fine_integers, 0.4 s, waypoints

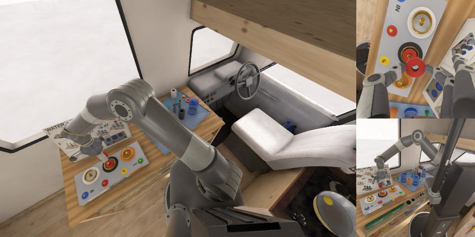R 241 615 156, -11 8 -99, 66 75 -1, 45, tips 0 -36 176, 30 98 176, 0 32 178, -30 102 174. Base. Camera 10 154 897, 55 -2 -84, -5 -100 0
24073,61534,15639,-10542,-28173,-610,4493,0,-3585,17555,3034,9794,17563,0,3238,17769,-3034,10182,17406,0,0,0

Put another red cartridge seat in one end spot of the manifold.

16455,69913,12781,-10283,-28232,-692,3039,0,-2237,17257,3034,9784,17570,0,1132,17142,-3034,10821,16942,7,0,-2
